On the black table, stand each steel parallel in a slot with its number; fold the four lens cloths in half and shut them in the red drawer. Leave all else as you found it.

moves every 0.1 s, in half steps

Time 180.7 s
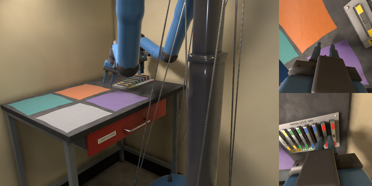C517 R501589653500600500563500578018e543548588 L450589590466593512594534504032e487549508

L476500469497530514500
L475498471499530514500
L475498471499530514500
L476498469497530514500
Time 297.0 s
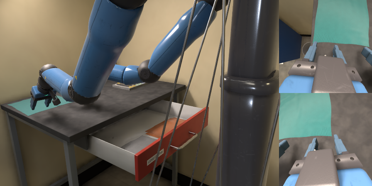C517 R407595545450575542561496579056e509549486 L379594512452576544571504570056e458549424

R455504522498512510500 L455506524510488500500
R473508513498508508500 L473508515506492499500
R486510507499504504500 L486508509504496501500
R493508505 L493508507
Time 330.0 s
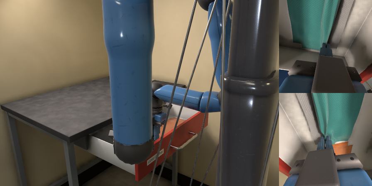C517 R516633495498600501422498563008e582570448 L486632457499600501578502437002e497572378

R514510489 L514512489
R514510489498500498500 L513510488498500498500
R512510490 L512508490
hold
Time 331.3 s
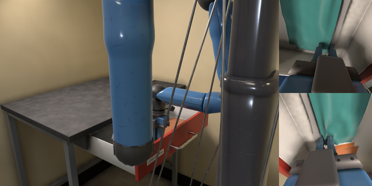C517 R519635493500600500422500563023e584569447 L489635455500600500578500437024e497572376

hold
hold
hold
R500492500 L500492500500500500504
R500486500 L500486500
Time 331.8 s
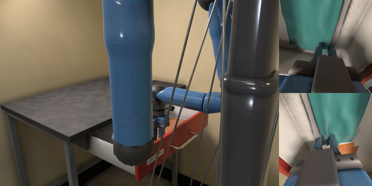C517 R519634493500600500422500563028e584569447 L489634455500600500578500437024e497572376

R500484500 L500484500
R500484502 L500482500
R500482502 L498482500
R498478500 L498480500
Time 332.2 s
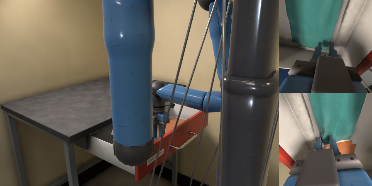C517 R519630493500600500422500563028e584569447 L489630455500600500578500437028e497572376

R498474500 L500474502
R498470502 L500468502
R498468502 L498468502
R498468502 L498468502
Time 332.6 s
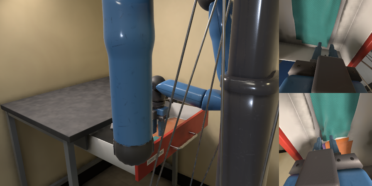C517 R519624493500600500422500563028e584569447 L488624456500600500578500437028e497572376

R500470502 L500470502
R500476502 L500476502
R500486500 L500486500
hold
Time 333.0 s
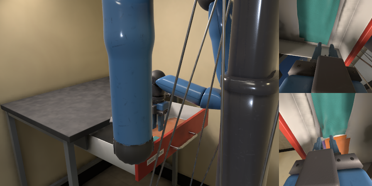C517 R519619494500600500422500563028e584569447 L488619456500600500578500437028e497572377

hold
hold
R499486504502500502504 L498488502504500503500
R498472508505500507500 L495472503505500505500
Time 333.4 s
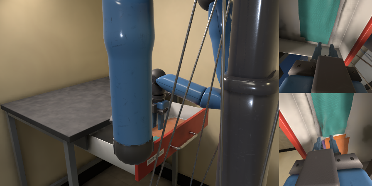C517 R518617494498600501422498563028e584569447 L488617456499600501578502437028e497572377

R500462510506500509500 L495460503506500509500
R502456513508500510500 L493454505508500512540
R500456518513500515500 L491456506510500512540
R497460526517500520500 L488458510511500514540
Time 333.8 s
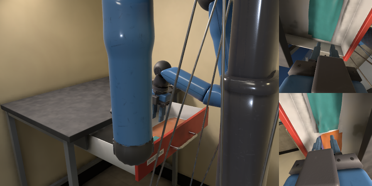C517 R518607498488599510423484562032e586568444 L486607457490599508577513438040e497572376

R496462530518500522500 L484460509511500514540
R498464532518500522500 L484464511511500514540
R499470528517500520500 L486470509510500512532
R498478522513500515500 L489478506506500509500
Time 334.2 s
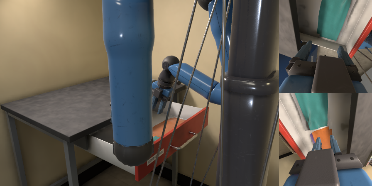C517 R518600504473594522427465559032e588566438 L483599459480597516575526440094e497572376

R500488512507500507500 L493488505503500505500
hold
hold
hold
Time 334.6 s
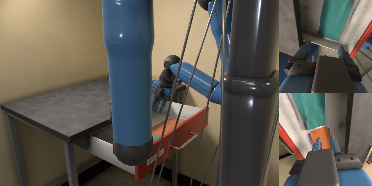C517 R518599505471593524428463558032e589565436 L482599460479596517575527440094e497572376

B497500500
B487500500
B474500500
B462500501
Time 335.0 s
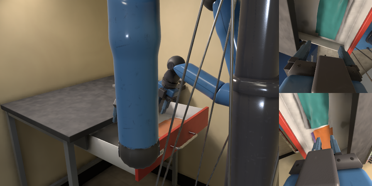C517 R523600501472593523428463558032e593565432 L487599456479596516575526440094e501572372

R507496493 L507494493502500502500 B451500501
B444500500
B441500500
B441500501
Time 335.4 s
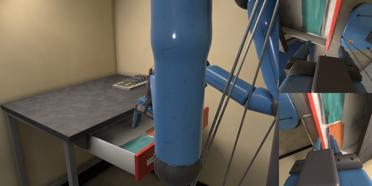C517 R544599484471593524428463558032e612565417 L508598439478596517575528440094e520572357

B445499501
B452499501
B460500500
L498502502 B472500500
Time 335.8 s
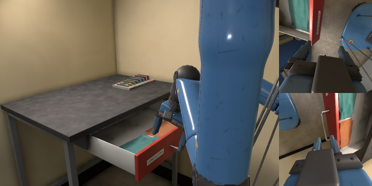C517 R560599471471593524428462558032e629565404 L524598426478596517575528440094e537572343

B485500500
hold
hold
hold
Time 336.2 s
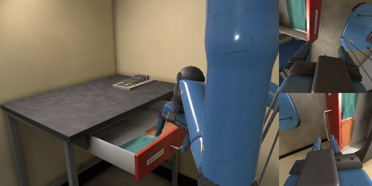C517 R560599471471593523428463558032e632565401 L525599425478596517575527440094e540572341

hold
hold
R500510500503500505503
R497526506507500507500
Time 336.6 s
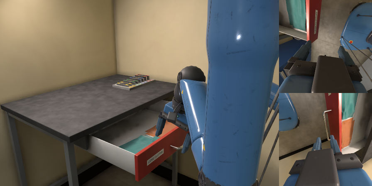C517 R561601471469592525428460557032e633565401 L525598425478596517575528440094e540572341

R494540509510500512500
R492548511513500517500
R492548509513500517500
R492544509513500517500
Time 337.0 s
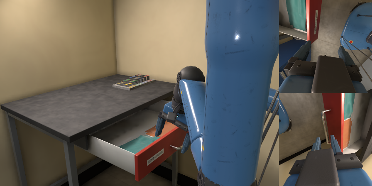C517 R559612473459585533434447553035e636562395 L525598425478596517575528440094e540572341

R492536509510500512500
R493528507505500507500
R493522507
R490520508
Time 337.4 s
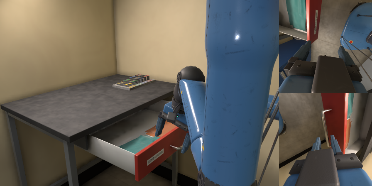C517 R557618475455582536436443551035e636561394 L525599425478596517575528440094e540572341

R490520508
R490518508
R490518508
R488518508
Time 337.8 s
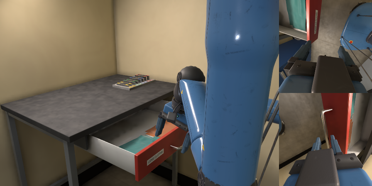C517 R555622477455582536436443552035e634563396 L525598425478596517575528440094e540572341

R488518508
R490520508
R490520508
R490518508
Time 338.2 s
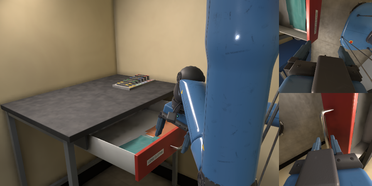C517 R552627479455582536436443552035e632565399 L525598425478596517575528440094e540572341

R490516508
R491516506
R495510503
hold
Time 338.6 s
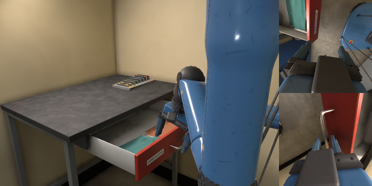C517 R551629480455582536436443552035e631566401 L525599425478596517575528440094e540572341

hold
R500498500502500500492
hold
R500500500
R500500500500500500492
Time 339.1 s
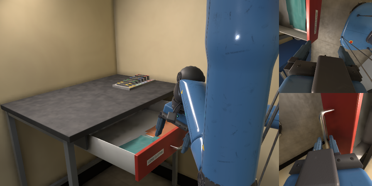C517 R551629480455581536436442551027e631566401 L525599425478596517575528440094e540572341

hold
R500500500498500500492
hold
R502502498500500500495
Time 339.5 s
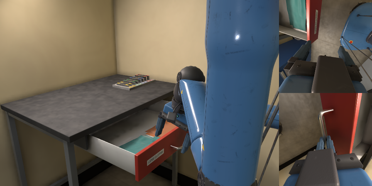C517 R550629480455582536436442551012e631566402 L525598425478596517575528440094e540572341

hold
hold
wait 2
R495502503
R488502510
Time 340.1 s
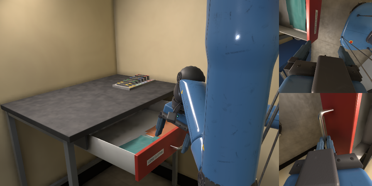C517 R550629480455582536436442551012e631566402 L525598425478596517575528440094e540572341

R476502520
R468502526
R464502530
R461502531
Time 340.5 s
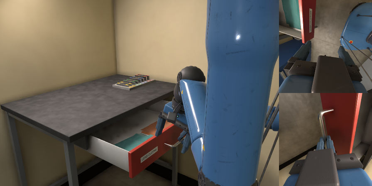C517 R544629486455582536436442551012e626568407 L525598425478596517575528440094e540572341

R461502531
R461502531
R461502531
R461500531
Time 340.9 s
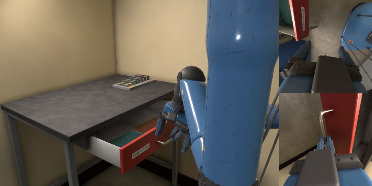C517 R535629492455582536436442551012e619571415 L525598425478596517575528440094e540572341

R461500531
R461500531
R461500531
R462500529
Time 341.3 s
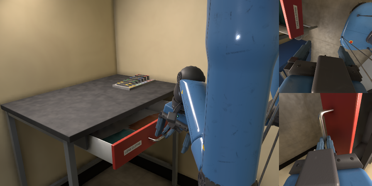C517 R527629499455582536436443551012e612572422 L525598425478596517575528440094e540572341

R462500529
R462500529
R461500531
R461500531
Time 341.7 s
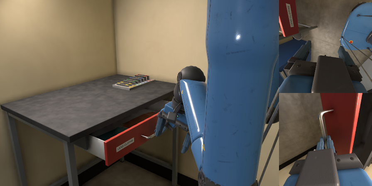C517 R519629506455582536436443551012e604572429 L525598425478596517575528440094e540572341

R462500529
R462500529
R462500529
R462500529
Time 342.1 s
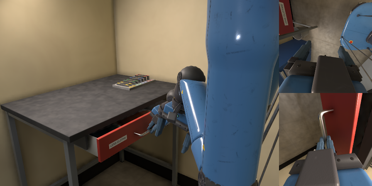C517 R511629512455582536436442551012e596571437 L525598425478596517575528440094e540572341

R464500528
R466500526
R471500521
R477498516
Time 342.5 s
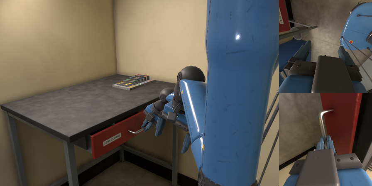C517 R504629518455582536436442551012e589569443 L525598425478596517575528440094e540572341

R481500513
R486500509
R489500506
R489500506
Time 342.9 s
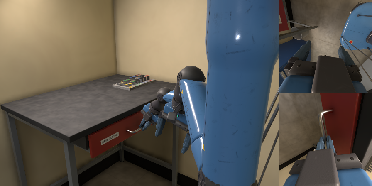C517 R501629520455582536436442551012e586568445 L525598425478596517575528440094e540572341

R489500506
R489500506
R489498506
R489498506
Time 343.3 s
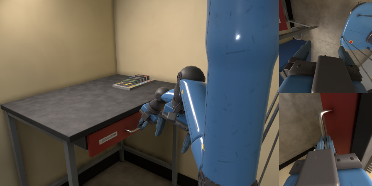C517 R500629521455582536436442551012e584567447 L525598425478596517575528440094e540572341

R489498506
R491498506
R493498503
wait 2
R496498499500500500522
R498498500
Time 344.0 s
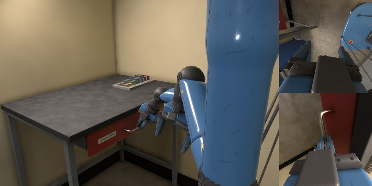C517 R498629522455582536436443551012e583566448 L525598425478596517575528440094e540572341

hold
hold
hold
hold
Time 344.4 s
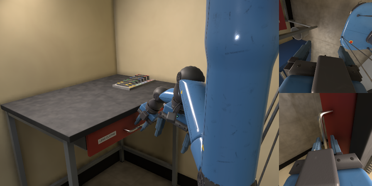C517 R498629522455582536436443551034e583566448 L525599425478596517575528440094e540572341

hold
hold
hold
hold
R505490495
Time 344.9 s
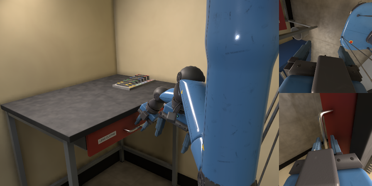C517 R498629522455582536436443551034e583566448 L525599425478596517575528440094e540572341

R512480490
R517474487
R517474487
R515472487
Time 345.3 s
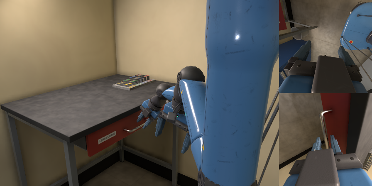C517 R501624520455582536436442551034e587568445 L525598425478596517575528440094e540572341

R515474487
R517474487
R519474485500500500540
R524470482498500500540
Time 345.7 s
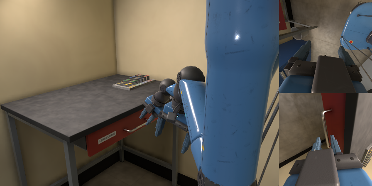C517 R505618517455582536436442551034e591569442 L525599425478596517575527440094e540572341

R531468476496500497540
R539462469495500495540
R546458462495500493540
R549456461495500493540
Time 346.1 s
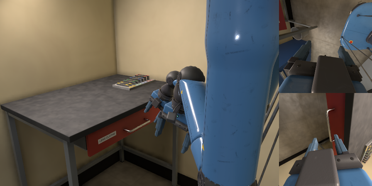C517 R514609510458584534434446553064e597571436 L525599425478596517575527440094e540572341

R549456461495500493530
R546458462495500493500
R543464466495500495500
R532472474495500495500
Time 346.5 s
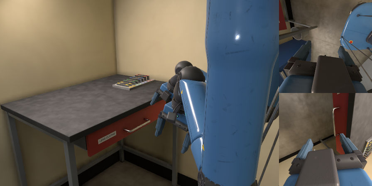C517 R524600501462587531432451555094e603572431 L525599425478596517575528440094e540572341

R520480483
R510492492
hold
R500500500
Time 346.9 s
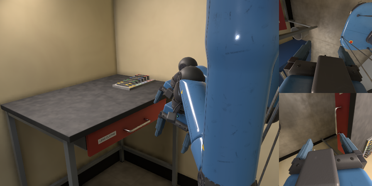C517 R527597499463588530431453555094e604572430 L525599425478596517575528440094e540572341

hold
hold
hold
hold
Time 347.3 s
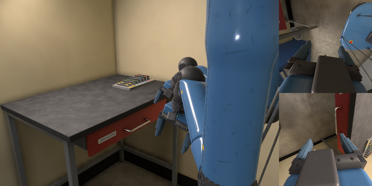C517 R527597499463588530431453555094e604572430 L525599425478596517575528440094e540572341

hold
R500498500
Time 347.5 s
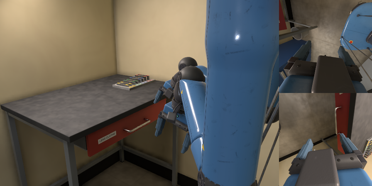C517 R527597499463588530431453555094e604572430 L525599425478596517575528440094e540572341

hold
hold
hold
hold
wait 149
done
